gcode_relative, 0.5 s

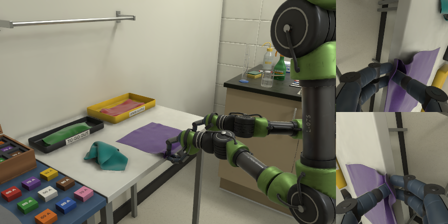R 490 -81 5, 70 -1 -71, -71 9 -70, 0, tips 0 -6 140, 12 6 142, -12 5 143. L 491 107 5, 71 -1 -71, 71 8 70, 0, tips 0 6 141, 12 -7 144, -12 -7 144. Base. Camera -14 890 549, 51 -77 -37, -83 -56 2

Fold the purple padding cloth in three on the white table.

T1 G91 G1 X0.7 Y-0.2 Z3.5
T1 M100 (thumb) 0.0 3.1 -2.5
T1 M100 (index) 0.0 -2.6 -1.4
T1 M100 (middle) 0.0 -3.5 -2.3
T2 G91 G1 X0.0 Y0.8 Z3.3
T2 M100 (thumb) 0.0 -9.0 -5.2
T2 M100 (index) 0.0 8.3 -3.3
T2 M100 (middle) 0.0 9.2 -3.2
